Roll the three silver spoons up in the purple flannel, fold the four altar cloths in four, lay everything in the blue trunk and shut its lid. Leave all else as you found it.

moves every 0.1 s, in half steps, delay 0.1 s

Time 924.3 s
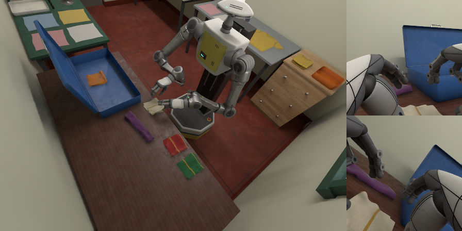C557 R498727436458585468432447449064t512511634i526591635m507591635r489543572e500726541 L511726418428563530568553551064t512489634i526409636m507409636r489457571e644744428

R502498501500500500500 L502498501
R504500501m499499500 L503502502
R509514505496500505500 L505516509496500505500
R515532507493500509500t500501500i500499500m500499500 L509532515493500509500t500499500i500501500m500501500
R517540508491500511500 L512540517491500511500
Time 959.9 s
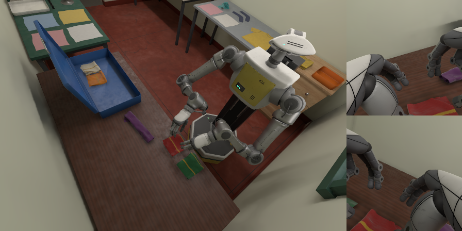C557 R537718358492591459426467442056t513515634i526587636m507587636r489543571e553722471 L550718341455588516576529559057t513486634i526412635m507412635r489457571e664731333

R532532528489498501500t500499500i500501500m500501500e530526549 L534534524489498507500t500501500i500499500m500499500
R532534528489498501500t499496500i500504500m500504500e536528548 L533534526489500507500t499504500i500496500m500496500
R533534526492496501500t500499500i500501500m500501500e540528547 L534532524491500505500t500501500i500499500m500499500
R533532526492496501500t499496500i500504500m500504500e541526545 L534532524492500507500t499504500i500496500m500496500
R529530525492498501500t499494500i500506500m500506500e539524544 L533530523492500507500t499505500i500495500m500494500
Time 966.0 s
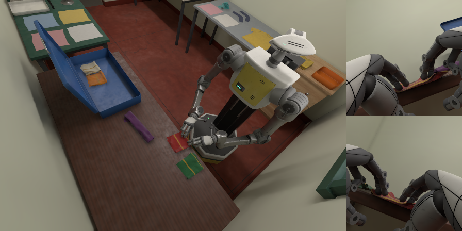C557 R555751368468556424451421462051t513517634i526584635m507585635r489544572e603744499 L564751354418556487548579538052t513483634i526415636m507415636r490457571e703747376

R498478499505500494500 L499478502505502494500m499498500
R499482502m500502500 L502482501m500498500
Le487498543
hold
R500496497t500497500i500503500m500502500 L496486499500500503500t500502500i500498500m500497500e499502472
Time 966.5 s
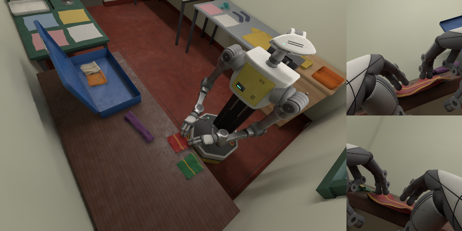C557 R554749368470559425449424460056t513515634i526587635m507588635r489544572e610746496 L564749355420559490551576539057t513486634i526412636m506413636r490457571e699747392

R494492495504500495500m500503500e506502487 L488476496503500502500t500503500i500497500e508502379
R492496491506500492500m500502500e504504482 L487502490506500492500i500498500e507494335
R493504489506500492500t499497500i500503500m500503500 L490520484506498487500t499504500i500497500m500497500e496490379
R495506493 L491518488503498490500i500497500e490494449
R497508500501500498500 L494510498501500496500e492500491
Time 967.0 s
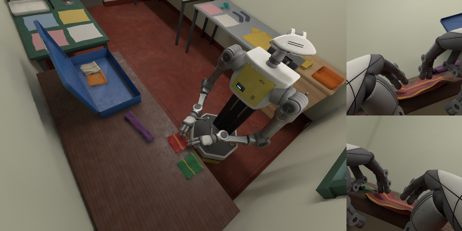C557 R552749366473563427445428457064t512511634i526591635m507591635r489544572e608746494 L561749352423563492554572542064t512490634i526409636m506409636r490457571e699746366

R500510503 L500510503e498502506
R502512501 L502512501
R503512500 L503510500t500499500
R503508500 L502506501i500501500
L502504501t500498500i500502500m500503500
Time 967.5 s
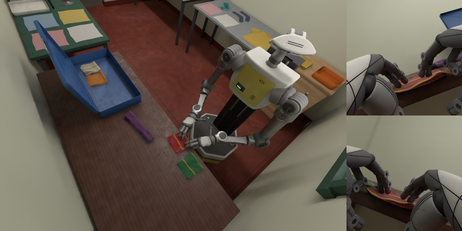C557 R552752366473563427445428457066t512510634i526592635m507592635r489544572e612747492 L561752352423564492555572542067t512491634i526407636m507407635r490457571e699747368

R503502502t500505500i500497500m500498500r500500499 L503502502t500497500i500501500m500502500e501498496
R503500502499500502500t500501500i500499500m500499501 L506500502499500502500t500501500m500501500e505498494
R505498504498500503500t500503500i500497500m500496500 L508500503498500503500t500498500i500503500m500504500e507500501
R506498505496500505500t500503500m500497500 L509498507499500504500t501496500i500505500m500505500
R508496506496500505500t500499500i500499500m500499500r500500501 L511496509499500504500t501496500
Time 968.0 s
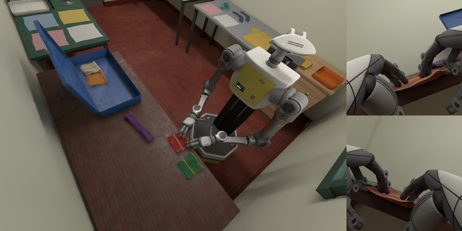C557 R553752366472562427447427458062t512512634i526590635m507592635r489544571e620747489 L562752353422562491554573541064t512489634i526410636m507407636r490457571e701747369

R509496507496500505500t500502500i500497500m500497500 L513496510496500505500t501496500i500504500m500505500
R509496507496500505500t501503500i500496500m500495500 L513496510496500505500m500505500
R509498507i500496500m500495500 L511496509496500505500t500498500m500505500
Rt500501500i500499500m500499500 L508498506t500497500i500502500m500502500
R500498503499500502500t500505500i500497500m500497500r500500499 Lt500501500i500501500m500501500
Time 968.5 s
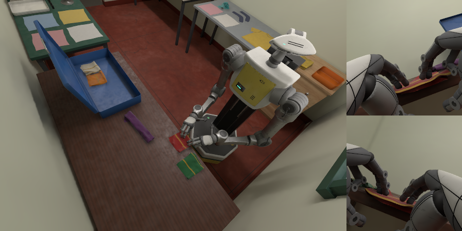C557 R555751368470559425449424460054t513516634i526585635m507588635r489544572e635747482 L565751355420559489551577539053t513484634i526415636m507413636r490457571e704747369

Rt500501500i500499500 Lt500500499i500500499m500502500
Rt500503500i500498500 Lt500501500i500499500m500503499
R502498501t500499500i500501500 Lt500499500m500504499
Rm500498500r500500501e492500507
Re484502513 Lm500504500e499500504
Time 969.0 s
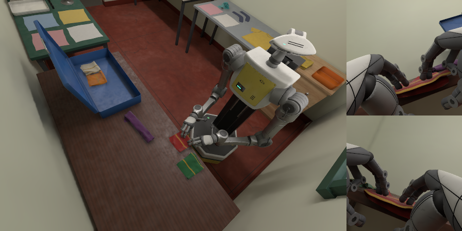C557 R555751368470559425450423460051t513518634i526584635m507586636r489544571e636747481 L565751355420559489551577539053t513483634i526415636m507414635r490457571e704746369

Rm500497500e483502515
Rm500497499e489502511
Lm499504499
Lm499504499
hold
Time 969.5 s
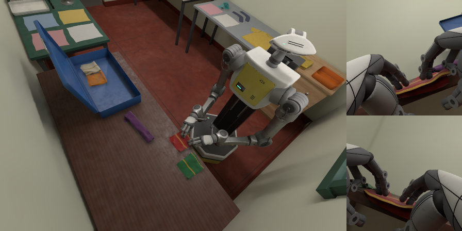C557 R555751368470559425450423460051t513517634i526585635m507585635r489544572e634747483 L565751355420559489551577539052t513483634i526415636m507414635r490457571e704746369

Re511500496 Lm500505499
Re516498492
Re521498489
Rt500501500i500499500m500498500e530496485 Lt500499500i500501500m500503500
R500500500496502505500e534496483 L500500500496500505500t500497500i500502500m500502500
R499502502491502511500e538496481 L500502500491500511500t500499500i500501500m499500500
R503504500490500513500t500502500i500499500m500499500 L500502500489500514500t500498500i500502500m500501500
R506504499489500514500t500507499i500497500m500498500r500500498 L498502499490500513500t500494499i500504499m500504499r500500498
